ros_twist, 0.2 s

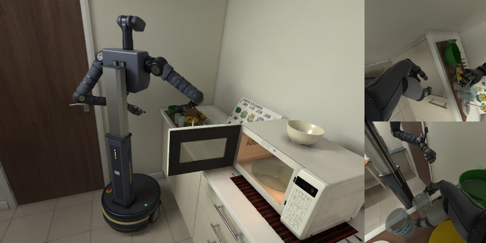R 282 -302 70, -73 7 -68, 8 100 1, 70, tips 15 4 124, 24 89 126, 6 89 126, -10 40 62, -21 39 56. L 240 8 61, -1 -98 -18, -84 -9 53, 10, tips 15 -30 124, 15 -64 125, 6 -44 74, -10 -40 66, -22 -39 59. Base. Camera -1109 -837 701, 86 30 -41, 36 -93 6

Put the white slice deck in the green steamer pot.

right_twist: {linear: {x: 0.025, y: -0.003, z: 0.019}, angular: {x: 0.00, y: 0.00, z: 0.00}}
right_gripper: {position: 0.071}
right_thumb: {thumb_x: 0.000, thumb_y: 0.000, thumb_z: 0.000}
right_index: {index_x: 0.000, index_y: 0.000, index_z: 0.000}
right_middle: {middle_x: 0.000, middle_y: 0.000, middle_z: 0.000}
right_ring: {ring_x: 0.000, ring_y: 0.000, ring_z: 0.000}
right_little: {little_x: -0.004, little_y: 0.000, little_z: 0.005}
left_twist: {linear: {x: 0.000, y: 0.000, z: 0.000}, angular: {x: 0.00, y: 0.00, z: 0.00}}
left_gripper: {position: 0.010}
left_thumb: {thumb_x: 0.000, thumb_y: 0.000, thumb_z: 0.000}
left_index: {index_x: 0.000, index_y: 0.000, index_z: 0.000}
left_middle: {middle_x: 0.000, middle_y: 0.000, middle_z: 0.000}
left_ring: {ring_x: 0.000, ring_y: 0.000, ring_z: 0.000}
left_little: {little_x: 0.000, little_y: 0.000, little_z: 0.000}
cmd_vel: {linear: {x: 0.000, y: 0.000}, angular: {z: 0.00}}
